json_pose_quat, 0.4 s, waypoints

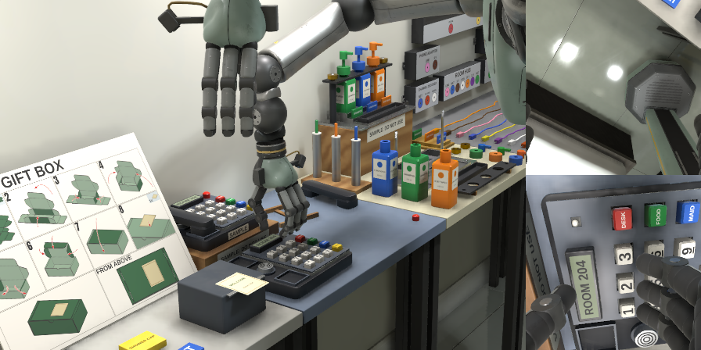R 523 -160 83, -8 5 -100, -88 46 9, 48, tips 0 -39 145, 23 26 147, 0 26 147, -23 26 147. L 480 411 472, 0 0 -100, 0 -100 0, 126, tips 0 76 145, 23 -74 147, 0 -74 147, -23 -74 147. Base. Camera 262 1490 743, 16 -94 -31, -99 -16 -3
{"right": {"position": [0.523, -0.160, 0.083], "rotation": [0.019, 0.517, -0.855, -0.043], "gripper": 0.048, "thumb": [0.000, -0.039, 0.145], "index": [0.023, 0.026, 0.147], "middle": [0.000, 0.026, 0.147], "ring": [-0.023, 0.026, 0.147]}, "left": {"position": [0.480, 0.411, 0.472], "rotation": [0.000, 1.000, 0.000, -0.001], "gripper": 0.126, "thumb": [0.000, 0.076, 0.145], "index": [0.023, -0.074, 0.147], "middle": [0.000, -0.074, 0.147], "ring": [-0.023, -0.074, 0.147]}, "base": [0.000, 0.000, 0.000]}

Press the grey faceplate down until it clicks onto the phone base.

{"right": {"position": [0.545, -0.171, 0.066], "rotation": [-0.002, 0.514, -0.858, -0.014], "gripper": 0.037, "thumb": [0.000, -0.032, 0.145], "index": [0.023, 0.023, 0.147], "middle": [0.000, 0.023, 0.147], "ring": [-0.023, 0.022, 0.147]}, "left": {"position": [0.479, 0.411, 0.471], "rotation": [0.000, 1.000, 0.000, 0.000]}}
